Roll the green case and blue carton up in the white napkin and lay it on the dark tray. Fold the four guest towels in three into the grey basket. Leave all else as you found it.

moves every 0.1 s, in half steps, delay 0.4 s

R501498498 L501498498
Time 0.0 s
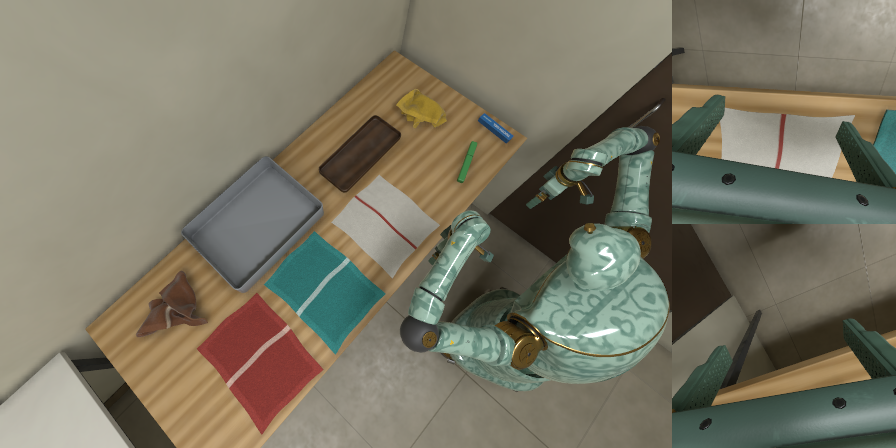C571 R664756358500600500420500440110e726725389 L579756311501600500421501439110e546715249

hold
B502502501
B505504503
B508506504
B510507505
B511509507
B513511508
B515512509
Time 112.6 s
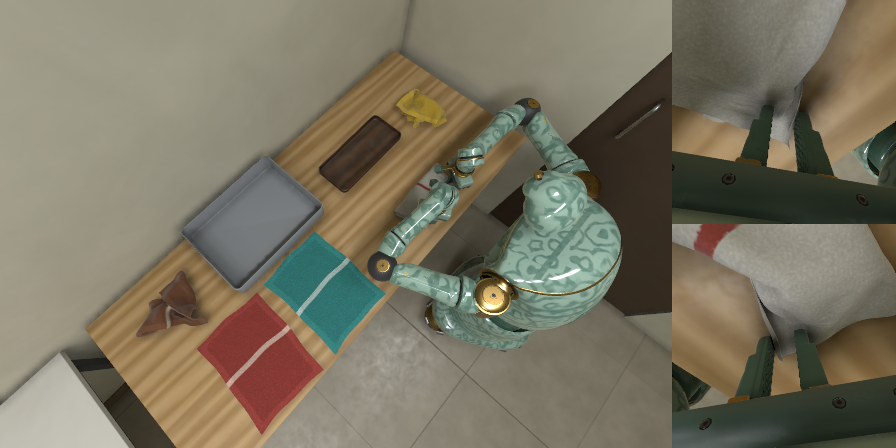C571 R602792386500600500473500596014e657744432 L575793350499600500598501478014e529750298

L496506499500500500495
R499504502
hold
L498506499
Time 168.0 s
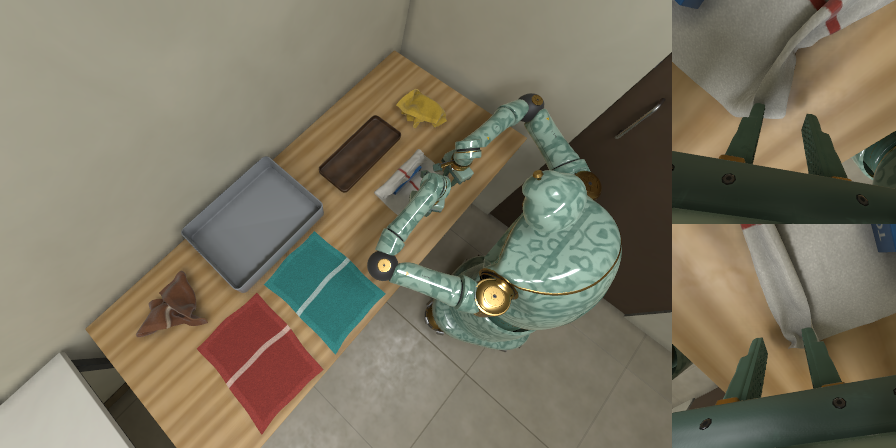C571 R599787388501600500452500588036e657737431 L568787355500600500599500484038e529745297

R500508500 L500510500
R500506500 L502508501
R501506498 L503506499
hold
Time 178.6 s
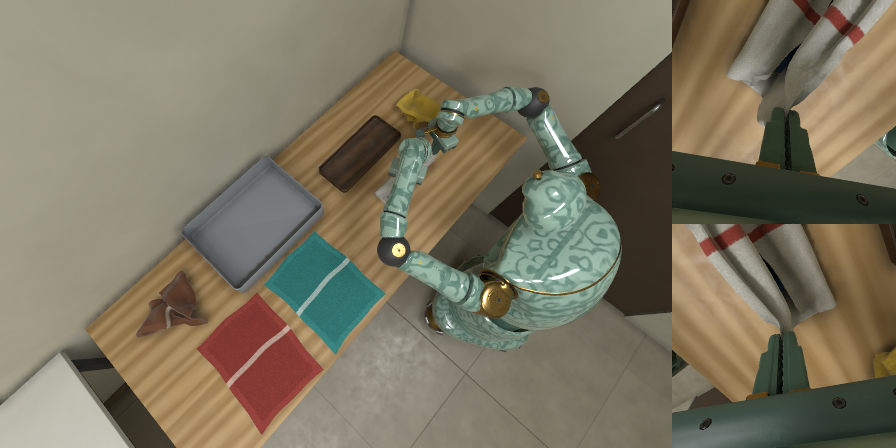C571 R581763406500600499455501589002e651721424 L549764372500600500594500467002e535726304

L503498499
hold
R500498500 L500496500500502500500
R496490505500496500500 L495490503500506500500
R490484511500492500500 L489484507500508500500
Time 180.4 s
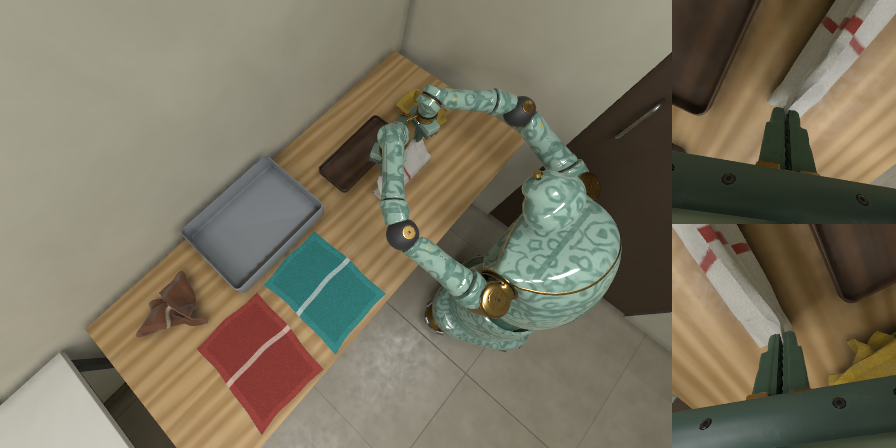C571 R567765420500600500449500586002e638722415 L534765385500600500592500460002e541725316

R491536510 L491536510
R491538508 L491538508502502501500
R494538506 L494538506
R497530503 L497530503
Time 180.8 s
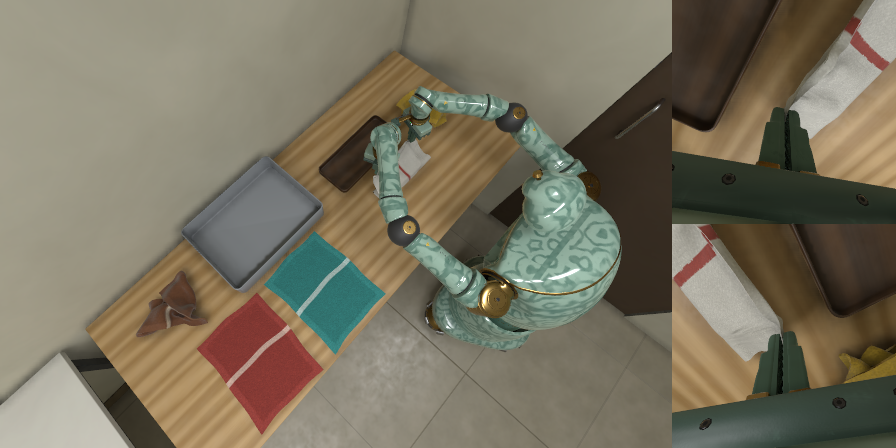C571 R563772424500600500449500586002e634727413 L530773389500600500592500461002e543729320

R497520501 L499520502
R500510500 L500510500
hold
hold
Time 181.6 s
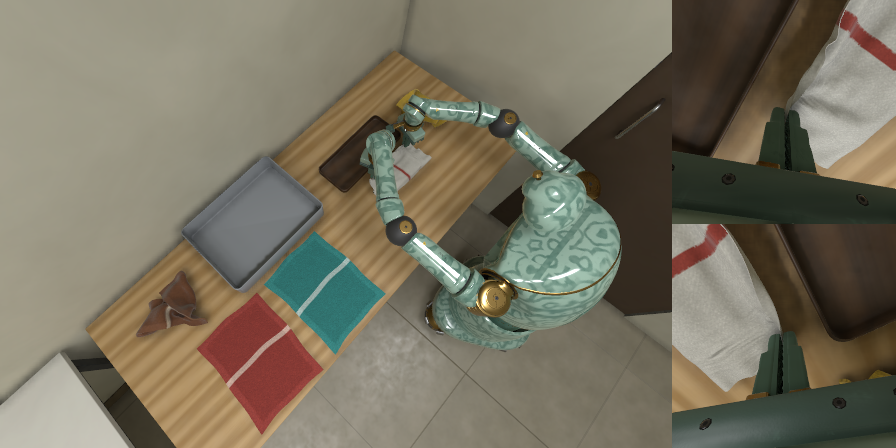C571 R561784426500600500449500586002e632734413 L527784392500600500592500460002e542736321

R497514501500494500500 L496516501500506500500
R500516500500494500500 L501516498500506500500
R503516497 L503516497
R506514494500496500500 L504516493500504500500
R509514492500496500500 L505516491
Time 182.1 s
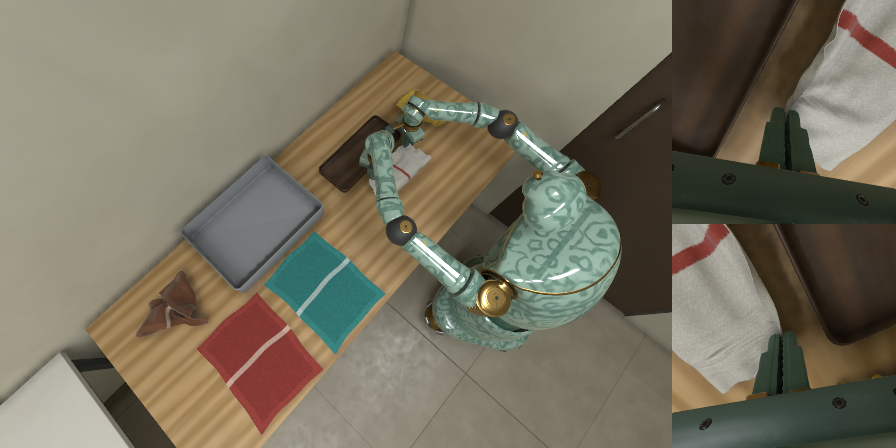C571 R560785427500600500447500585002e631735413 L527786392500600500591500458002e543736322

R509512492 L505512491500502500500
R506508494 L506508494
hold
hold
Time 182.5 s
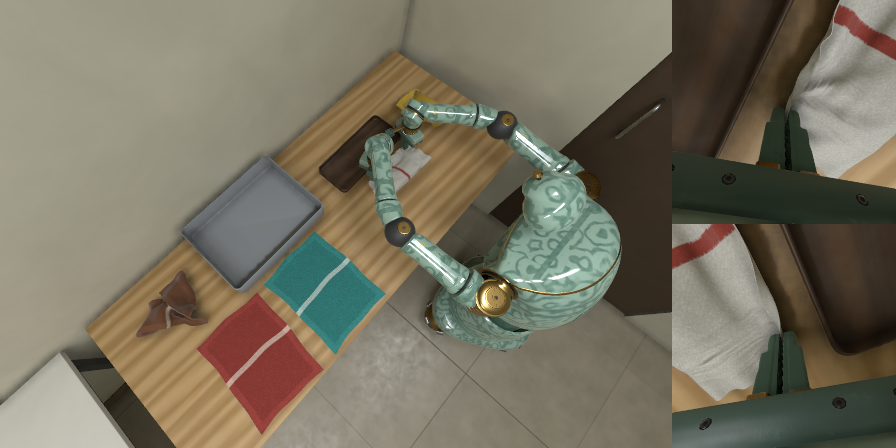C571 R560789427500600500444500583002e632737414 L527790391500600500589500455002e542738321

L501498498
hold
hold
hold
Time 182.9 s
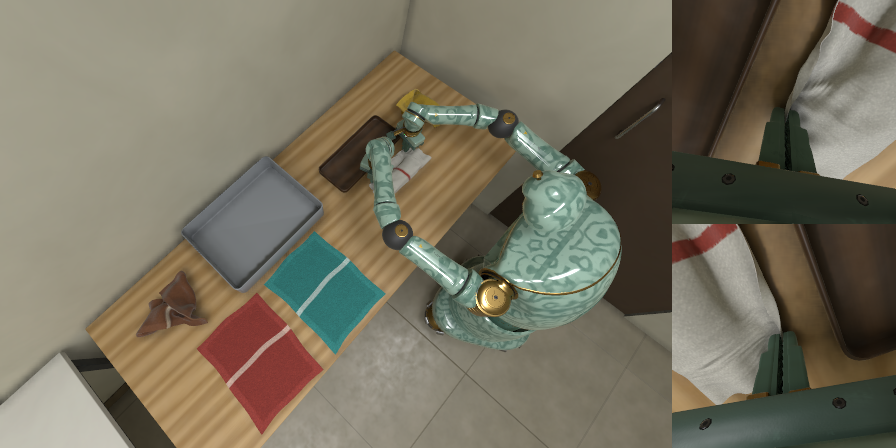C571 R561791426500600500444500583002e633737415 L528792390500600500589500454002e540740319

R503500499500500500516 L501498498500500500516
hold
hold
L502498501
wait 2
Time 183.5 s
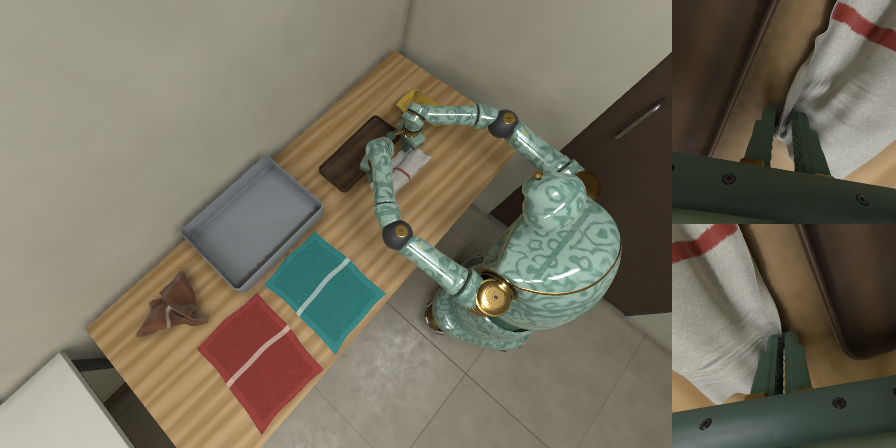C571 R562791425500600500444500583017e633737416 L528792390500600500589500454018e540740319

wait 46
R495498503500498500500 L497498503500502500500
R491496508500496500500 L491498508500504500500
R488496511500496500500 L489496509500504500500
R491496510500496500500 L489494509500506500500
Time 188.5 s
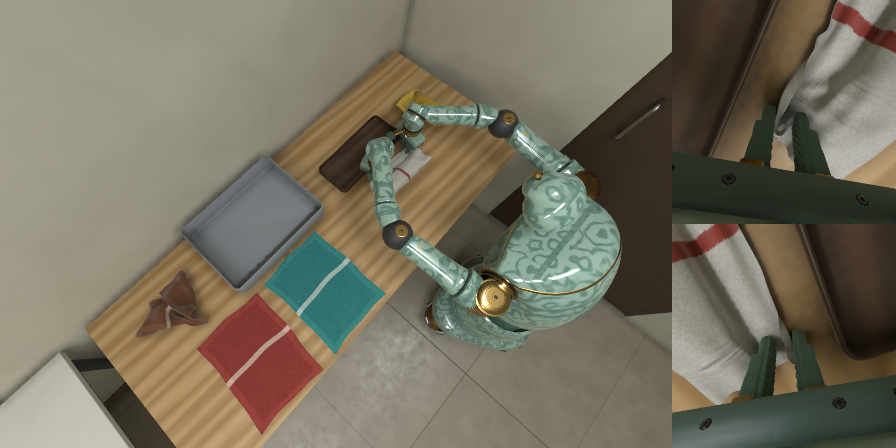C571 R562791426500600500444500583018e633738416 L528792390500600500589500454018e540740319

R494490506500496500500 L491488503499506502500
R497480503502494501500 L494480500501506503500
R499464502 L495464496502508501500
R500454500500496500500 L496452494500508500500
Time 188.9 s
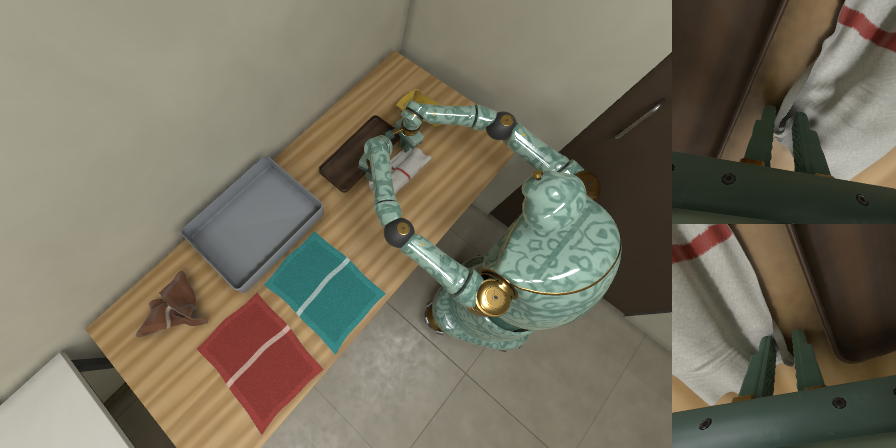C571 R560791427500600500442500581018e631738413 L526792391500600500588500452018e542740321

R500456500 L497452495500506500500
R501468498500498500500 L497464495500504500500
R501482498 L497480495
hold
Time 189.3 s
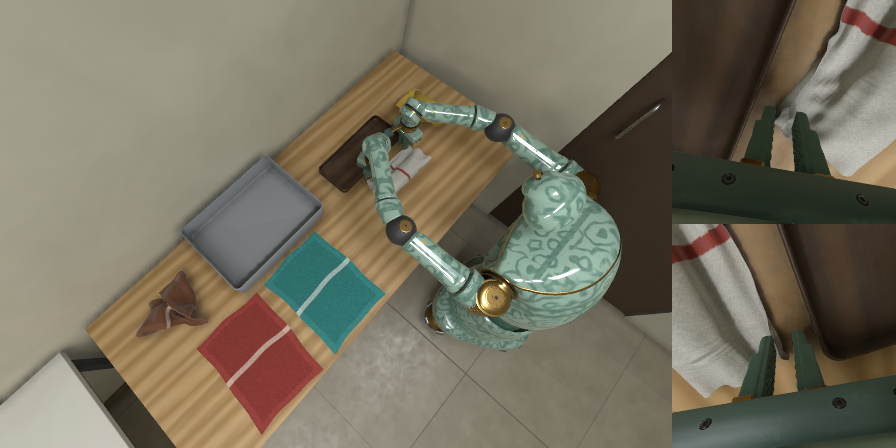C571 R559787428500600500439500579018e629736411 L524788392500600500585500448018e543737322

hold
hold
R503496490500498500506 L493494483500502500503
R504494480500496500515 L484490465500504500506
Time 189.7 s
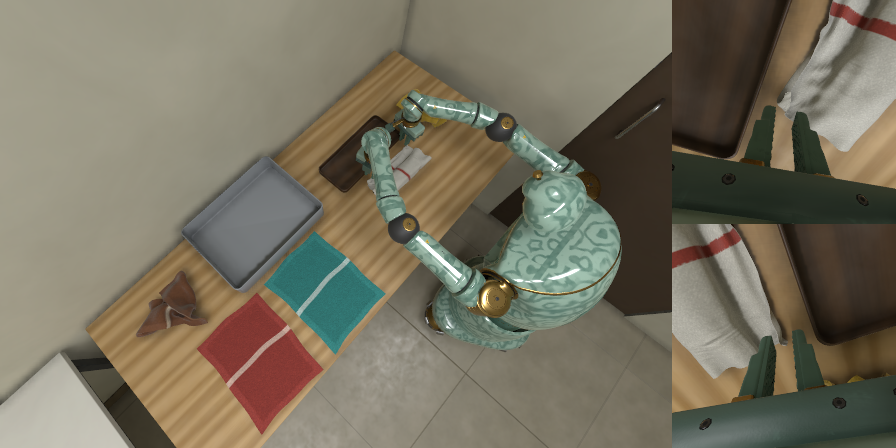C571 R559780428500600500438500578018e628733409 L524780391500600500584500445018e544733322

R504492470500496500500 L478484446500506500500e464496448
R504492463500496500510 L475480435500508500503e460496434
R503492459500494500500 L473480428498508499500
R502492456500494500510e506500506 L476478427498506499504
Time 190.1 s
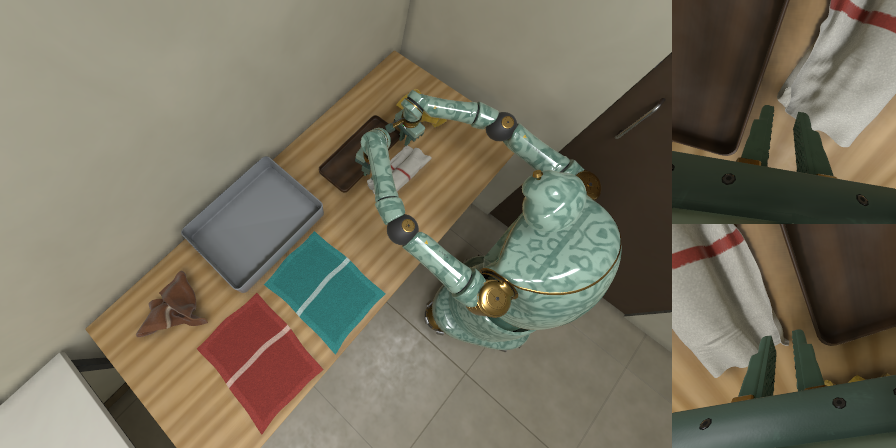C571 R559780427500600500437500578031e628732409 L522780389500600500583500444024e543732321

R502494456500494500500 L481478429499506497500
R502498456500494500510 L484478427501506498503
R500500456500494500500 L486480428500506500500
R498500455499494502509 L491480425498506499500
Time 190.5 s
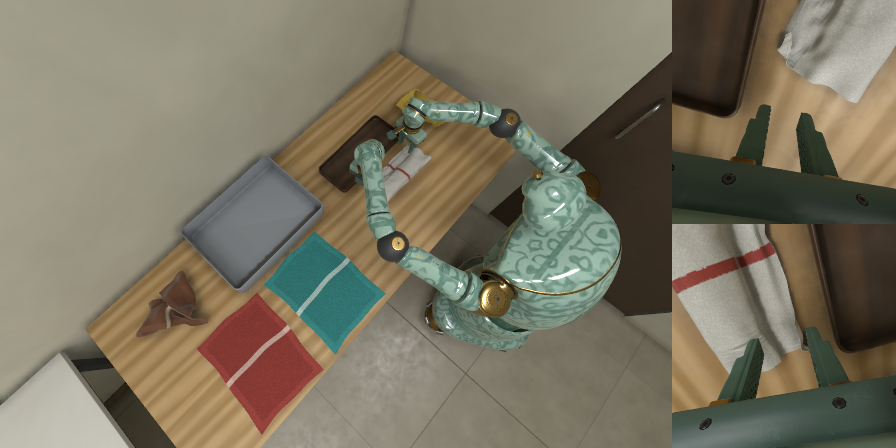C571 R559779419500600500434500575053e631730411 L517776375499600500580500440031e535731308

R497500453 L495480425498508499500
R497502453498496499510 L498480423498506499505
R495504452498494499500 L500480422498506499500
R494504454500494500504 L504480423499506497500
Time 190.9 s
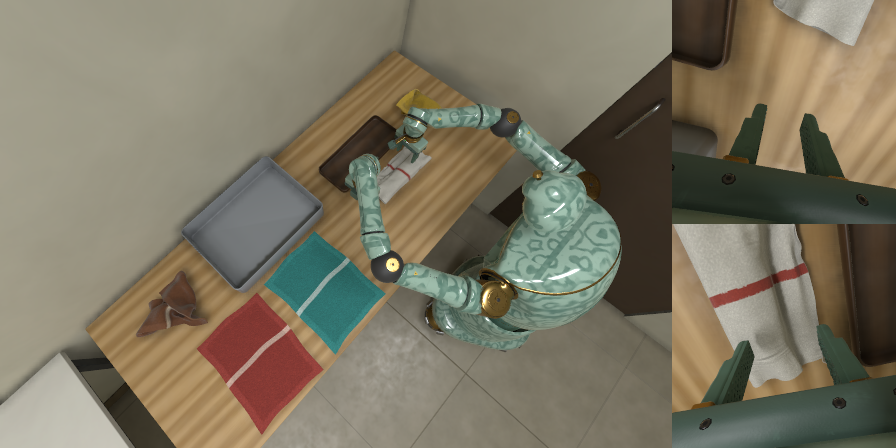C571 R559779410500600500431500572072e631731412 L513772360499600501577501436034e530729293

R493504462 L505484439
R497502472500498500500 L505488458500502500500
R498502487 L504494480
hold
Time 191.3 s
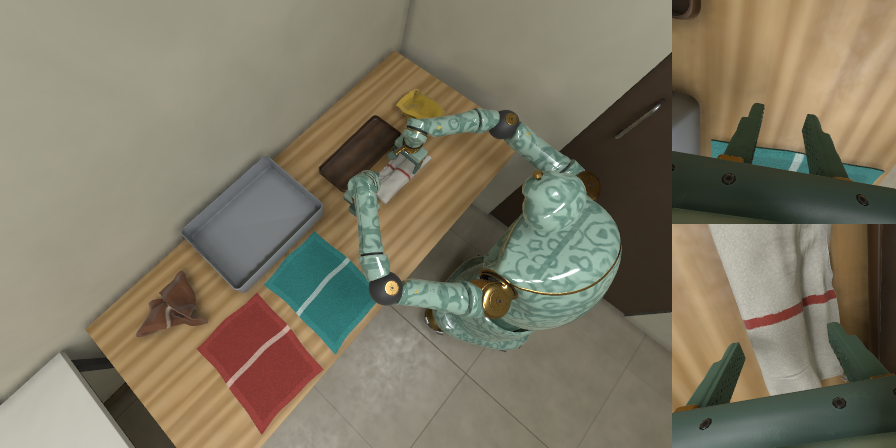C571 R558780400500600500428500570086e630731410 L513768344500600500574500433039e528727278

L501498498
R503498499
hold
hold
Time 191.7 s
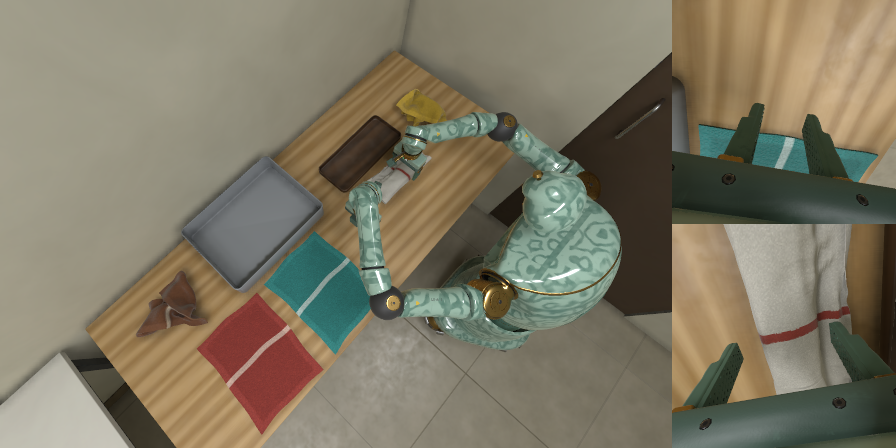C571 R557780396500600500428500569086e628731408 L514766337500600500573500431039e528726268

hold
R502498501 L502498501
R504498499 L506498500 B501501500
R508498501 L508498501 B502503500
R510498501 L510500501 B503504500
R512498502 L512500502 B503505500
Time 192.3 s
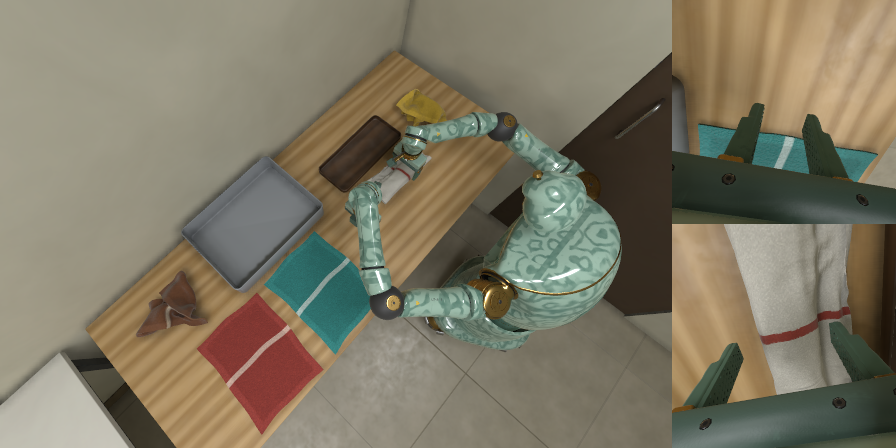C571 R557780396500600500428500569086e628731408 L513766337500600500573500431039e528726268

R516498503 L516498503 B504506500
R518498502 L518498502 B505507500
R520500502 L520500502 B506508500
R522500503 L522500503 B506509500
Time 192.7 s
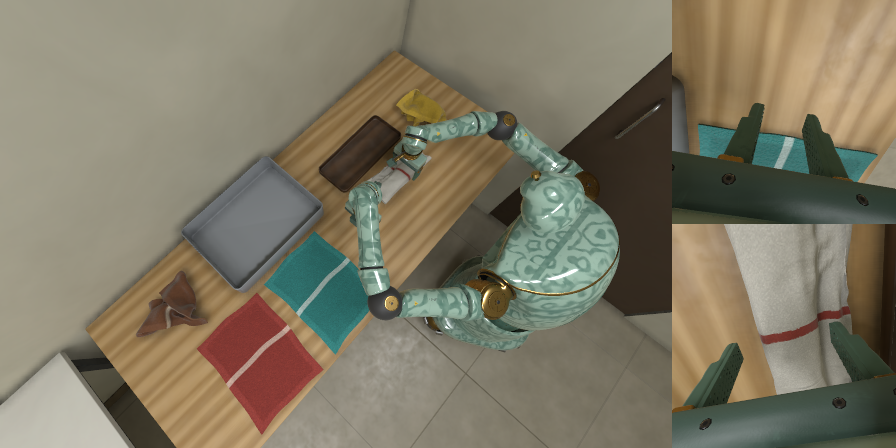C571 R557780396500600500428500569086e628731409 L514766337500600500573500431039e527726268

R526498504 L524498504 B507510500
R526498504 L527498502 B507511500
R528498505 L528500505 B508511500
R530498504 L530500504 B508512500
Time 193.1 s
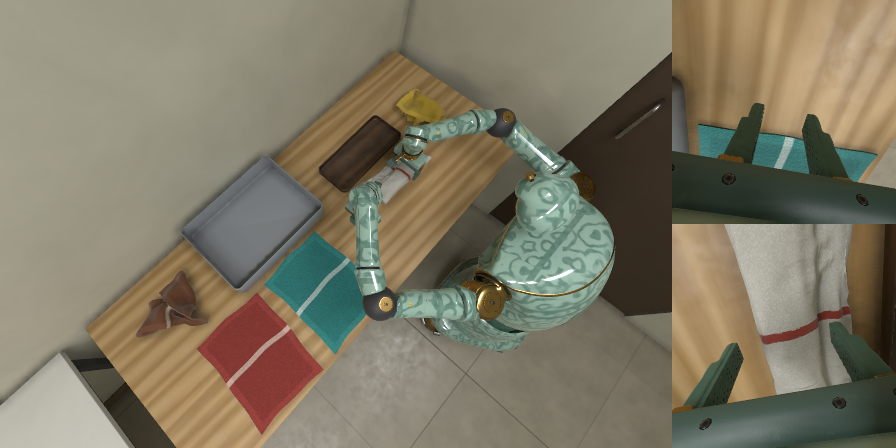C571 R557780396500600500428500569086e628731412 L514766337500600500573500431039e524726268

R532498504 L532498506 B509513500
R532500506 L532498504 B509513500
R532498506 L532498504 B509513500
R534498507 L534500505 B509514500
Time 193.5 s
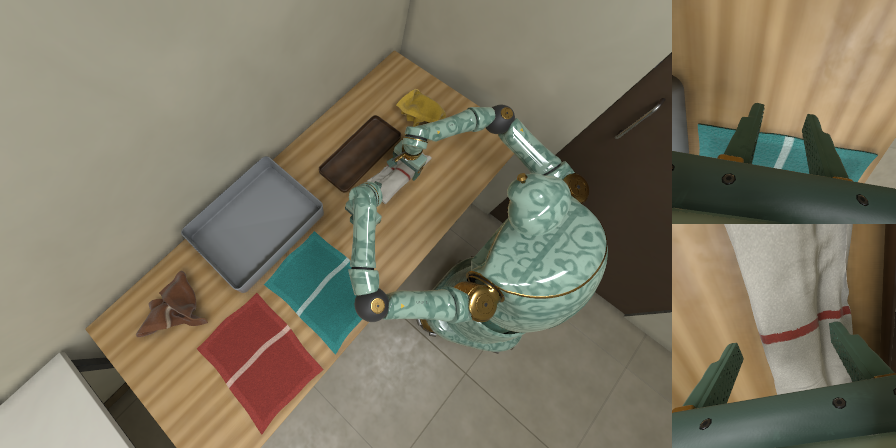C571 R557780396500600500428500569086e627731415 L514766337500600500573500431039e518726267

R534498505 L534498505 B510515500
R534498505 L534498505 B510515500
R534498505 L534500507 B510514500
R536498506 L536498506 B510514500
